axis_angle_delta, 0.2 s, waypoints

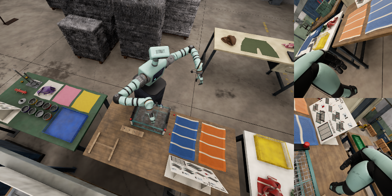R 408 -441 1088, 1 0 -100, 85 -53 1, 21, tips 13 16 105, 13 63 105, 5 37 62. L 473 293 1051, 0 0 -100, -96 28 0, 40, tips 13 -13 105, 18 -66 105, 4 -65 105. Base. Camera 634 -784 2125, -35 40 -85, 73 69 2

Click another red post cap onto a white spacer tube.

right position: 0.0 0.0 0.0; gripper: 2.1; thumb: 0.0 0.0 0.0; index: 0.0 0.0 0.0; middle: 0.0 0.0 0.0
left position: 0.0 0.0 0.0; gripper: 4.0; thumb: 0.0 0.1 0.0; index: 0.0 0.0 0.0; middle: 0.0 0.0 0.0
base: 0.8 1.5 -5.9
